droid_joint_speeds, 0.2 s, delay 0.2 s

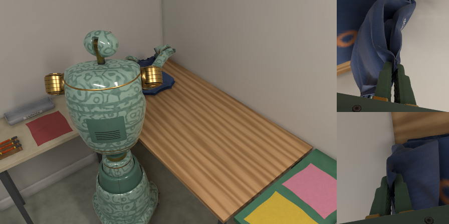R joints 54 -9 39 80 162 95 -4, 693 -310 194, 78 28 -55, -44 -38 -82, 7. L joints 61 -15 -66 73 22 -99 42, 582 -143 200, 84 -6 -54, 47 56 68, 6. Torso joints 339. Base. Camera -1227 -188 1245, 77 -8 -64, -12 -99 -2

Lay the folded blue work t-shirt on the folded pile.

[-0.03, -0.01, 0.20, 0.04, -0.08, 0.18, -0.21, 0.95, -0.12, -0.05, -0.09, -0.02, -0.07, 0.00, 0.11, 0.94, 0.003, 0.000, 0.000, 0.00]
